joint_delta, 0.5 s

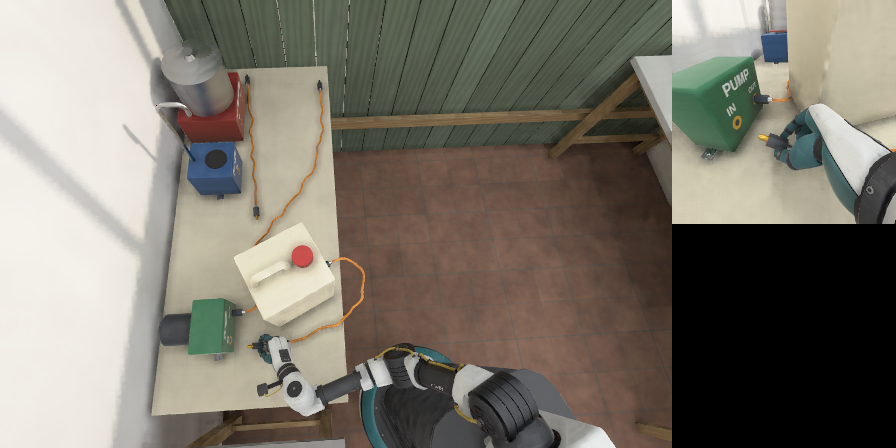R joints 10 20 74 -39 -74 137, 459 -543 858, 54 -40 -74, -48 -87 12, 4, tips 15 37 125, 16 67 125, 6 45 62, -10 43 56, -22 42 51. Torso joints 396. Base. Camera 266 -428 2021, -18 -31 -93, -89 46 2

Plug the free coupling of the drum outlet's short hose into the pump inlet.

R517506446501535520496t502512495i501489497m500499501r500500500l501499501 B500500500
